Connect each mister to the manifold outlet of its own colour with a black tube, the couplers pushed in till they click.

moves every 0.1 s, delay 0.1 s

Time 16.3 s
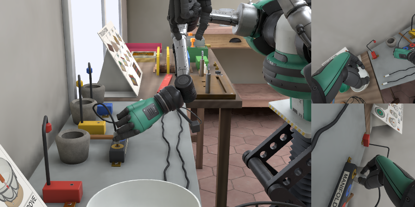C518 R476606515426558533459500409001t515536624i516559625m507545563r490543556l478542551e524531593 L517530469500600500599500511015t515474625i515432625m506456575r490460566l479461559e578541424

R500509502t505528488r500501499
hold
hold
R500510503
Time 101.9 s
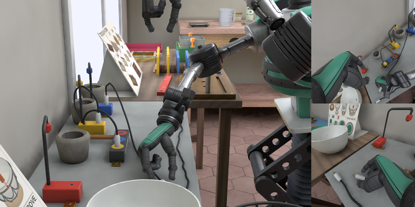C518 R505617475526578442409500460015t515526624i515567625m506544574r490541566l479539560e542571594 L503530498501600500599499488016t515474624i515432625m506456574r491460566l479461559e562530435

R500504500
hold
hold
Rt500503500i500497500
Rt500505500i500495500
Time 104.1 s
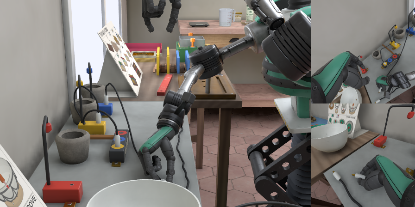C518 R505616475525578442408500460003t515533624i516558626m506544567r490541559l478540553e542570594 L503530498501600500599499487016t515474624i515432625m506456574r491460566l479461559e562530435

R497465506505496506500
R496463506508494510500t501507498r500501499l500501499
R497469507510493512500m500500499
R497472507511492514500t501506499
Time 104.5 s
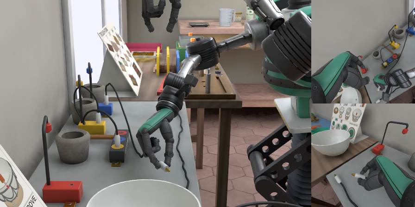C518 R504604478520584450411494454003t515533624i516558626m506544566r490542558l478541553e538560596 L503530499501600500599499487016t515474624i515432625m506456574r491460566l479461559e562530435

R497474509511491514500
R496476512511491514500
R495479515511492514500
R495482518511492514500
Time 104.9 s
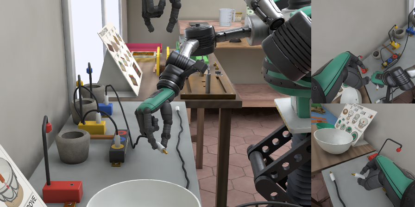C518 R502594483507594466420485442003t516533624i516558626m506544565r490542558l478541552e536549598 L503530498501600500599499487016t515474624i515432625m506456574r491460566l479461559e562530435

R494486521510492514500
R493490523510492514500
R494493523511491514500
R494496524511491514500e499489515
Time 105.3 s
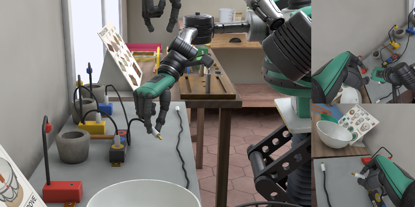C518 R499589492490598480431479431003t516533624i516558626m506544565r490542558l478541552e535542604 L503530498501600500599499487016t515474624i515432625m506456574r491460566l479461559e562530435

R494498524511492514500
R494500525511492514500
R494500525511492514500
R494500525511492514500
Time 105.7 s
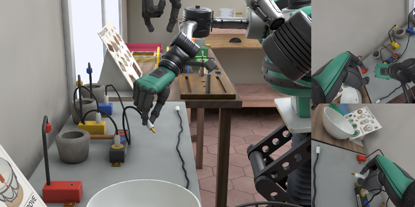C518 R495589503472596493444478420003t516533624i516558626m506544565r490542558l478541552e535538611 L503530498501600500599499487016t515474624i515432625m506456574r491460566l479461559e562530435

R494500525511492514500
R494501524511492514500
R493502524511492514500
R491503524511492514500
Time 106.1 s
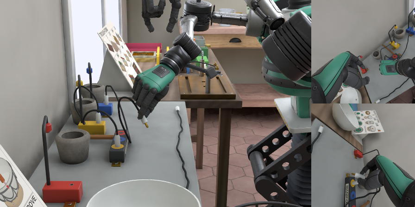C518 R492589512455589502457481412003t516533624i516558626m506544565r490542558l478541552e536534616 L503530498501600500599499487016t515474624i515432625m506456574r491460566l479461559e562530435

R489504523511492514500
R487507520511492514500
R485510517511493514500
R483514512511493514500
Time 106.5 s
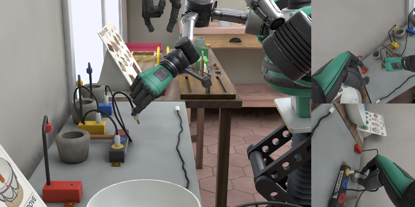C518 R487591522438578509471488405003t516533624i516558626m506544565r490542558l478541552e537532622 L503530499501600500599499487016t515474624i515432625m506456574r491460566l479461559e562530435

R481515507511493514500
R484514503509493511500
R488510502506495508500
R494505501503497505500
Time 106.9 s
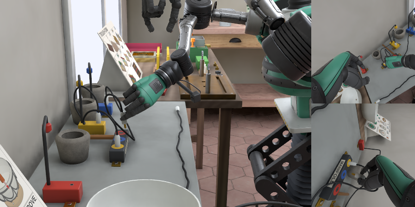C518 R479596526422562512483498401003t516533624i516558626m506544565r490542558l478541552e536534621 L503530498501600500599499488016t515474624i515432625m506456574r491460566l479461559e562530435

hold
hold
hold
hold
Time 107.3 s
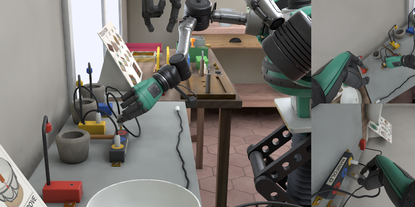C518 R478597526420559512485500401003t516533624i516558626m506544565r490542558l478541552e536534620 L503530499501600500599499487016t515474624i515432625m506456574r491460566l479461559e562530435

hold
hold
hold
hold
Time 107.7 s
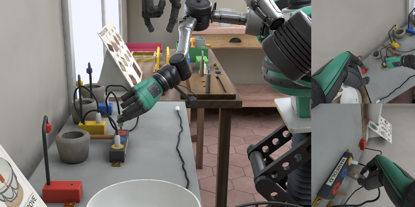C518 R478597526420559512485500401003t516533624i516558626m506544565r490542558l478541552e536534621 L503530498501600500599499487016t515474624i515432625m506456574r491460566l479461559e562530435

hold
hold
hold
hold
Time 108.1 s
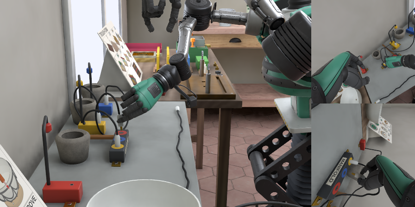C518 R478597526420559512485499401003t516533624i516558626m506544565r490542558l478541552e536534621 L503530498501600500599499487016t515474624i515432625m506456574r491460566l479461559e562530435

hold
hold
R498510502501500503500
R496518503502500505500e498521500
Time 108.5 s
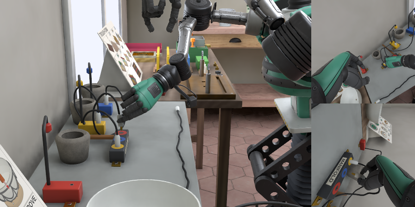C518 R478597526420559512485500401003t516533624i516558626m506544565r490542558l478541552e536534621 L503530498501600500599499488016t515474624i515432625m506456574r491460566l479461559e562530435

R497516502t501507498e498520499
R498507501
hold
Rt500506498
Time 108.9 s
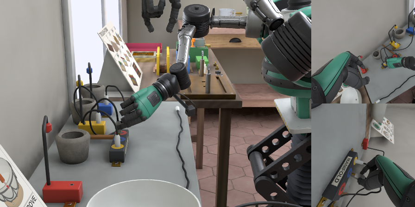C518 R477602527418556513485501401003t516533624i516558626m506544565r490542558l478541552e536540621 L503530499501600500599499488016t515474624i515432625m506456574r491460566l479461559e562530435

hold
hold
hold
hold
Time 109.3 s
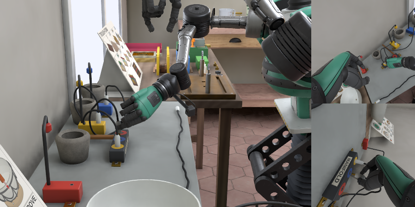C518 R477603527418556513485501401003t516533624i516558626m506544565r490542558l478541552e536540621 L503530498501600500599499487016t515474624i515432625m506456574r491460566l479461559e562530435

R500498500 L500503500e496506501
Re498502501 L500507500e491515503
Re497504502 L499513500e487523504
Re496506503 L498516500500500499500e485528505
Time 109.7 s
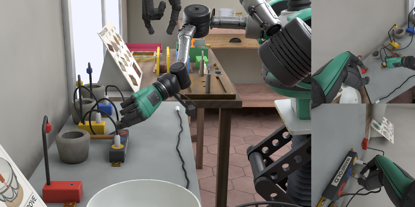C518 R477602527418556513485500401003t516533624i516558626m506544565r490542558l478541552e536540621 L503532498501600500599500488016t515474624i515432625m506456574r491460566l479461559e560533435

R500498500e496506504 L499517501e484529505
Re495508504 L500519501e484531505
Re495508504 L501518500e485530505
Re496508503 L501516500e485528505
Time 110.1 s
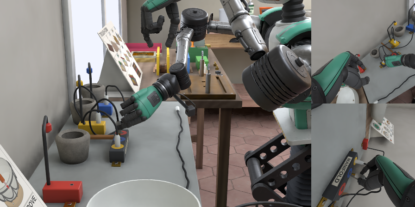C518 R477603527418556513485501401003t516533624i516558626m506544565r490542558l478541552e533544623 L503541499501600501599499488016t515474624i515432625m506456574r491460566l479461559e553548437

R500499500e496507502 L501512500e486524506
Re497505501 L502509500e489519505
R501501500 L502505500e490514505
Le494505504
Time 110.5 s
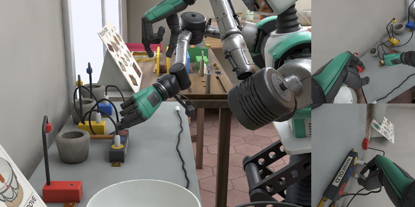C518 R477602527418556513485501401003t516533624i516558626m506544565r490542558l478541552e532547624 L503545498501600501599499488016t515474624i515432625m506456574r491460566l479461559e548557439

hold
hold
hold
L500500500
hold
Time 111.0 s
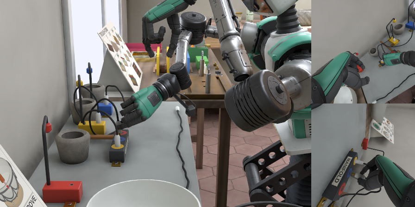C518 R477602527418556513485501401003t516533624i516558626m506544565r490542558l478541552e532547624 L503545498501600501599499488016t515474624i515432625m506456574r491460566l479461559e547557440

R500500500500500501500 L501500500500500501500
R500501500500500502500
R500503500
R500505500
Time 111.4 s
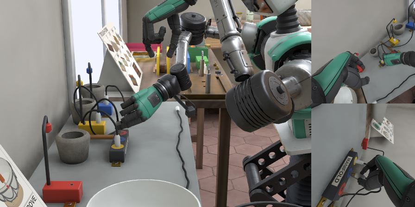C518 R477603526417554513485500401003t516533624i516558626m506544565r490542558l478541552e532547624 L503545498500600501599500488016t515474624i515432625m506456574r491460566l479461559e548557440

R500506500
R501506500
R501505500
R500503500
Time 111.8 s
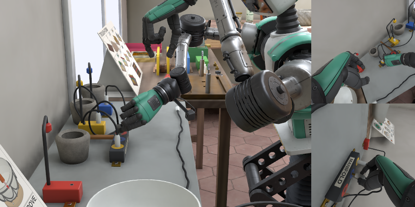C518 R477605526417554513485500401003t515533624i516558626m506544565r490542558l478541552e532549623 L503545498500600501599500488016t515474624i515432625m506456574r491460566l479461559e548557439

hold
Rt502507498i501492497
Rt502509498i501491497m500501499r500500499
Rt503510497i502490496m500501498l501500499
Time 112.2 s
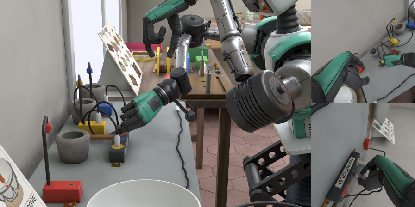C518 R477605526417554513485500401003t515533624i516558625m506544565r490542558l478541552e532549623 L503545498500600501599500488016t515474624i515432625m506456574r491460566l479461559e548557439

R500502501t503517495i503484494m500500499
R501505501t505526490i505475489
R501507502t505528488i505473487
R500509502t505528488i506472486m500500499r500501499
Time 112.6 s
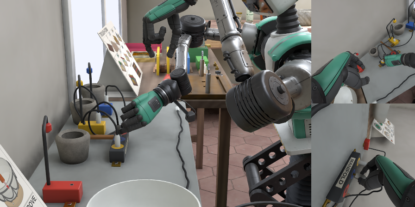C518 R477606526417554512485500401001t515535624i516558625m506544564r490542557l479541552e532550623 L503545498500600501599500488016t515474624i515432625m506456574r491460566l479461559e548557439

R499509503l500500499
Ri506471486
hold
R499506502501501499500
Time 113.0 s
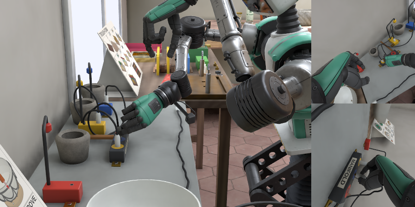C518 R477607527416553512485500401001t514535624i516558625m506545563r490543556l478541551e532550624 L503545498500600501599500488016t515474624i515432625m506456574r491460566l479461559e548557439

hold
hold
hold
R500503501t503515495i503483494
R500500501500501499500t500501500i500498500
